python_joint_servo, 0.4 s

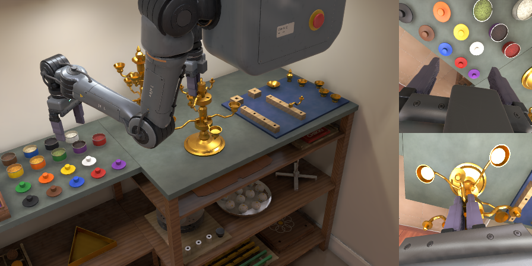R joints 94 6 -118 107 -62 -4 -18, 352 -4 215, 0 0 -100, 46 -89 0, 11. L joints 10 3 21 97 -3 -108 16, 460 400 170, 0 0 -100, 57 -82 0, 94. Torso joints 654. Base. Camera -722 682 898, 70 -45 -56, -56 -82 -3
right.servo_j([1.640, 0.097, -2.063, 1.876, -1.089, -0.070, -0.310])
right.gripper.move(0.011)
left.servo_j([0.180, 0.048, 0.373, 1.691, -0.055, -1.877, 0.284])
left.gripper.move(0.094)
torso.move(0.654)
base.move(0.000, 0.000, 0.000)

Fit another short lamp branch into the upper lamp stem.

right.servo_j([1.633, 0.099, -2.064, 1.864, -1.077, -0.073, -0.322])
right.gripper.move(0.000)
left.servo_j([0.180, 0.049, 0.374, 1.692, -0.055, -1.878, 0.283])
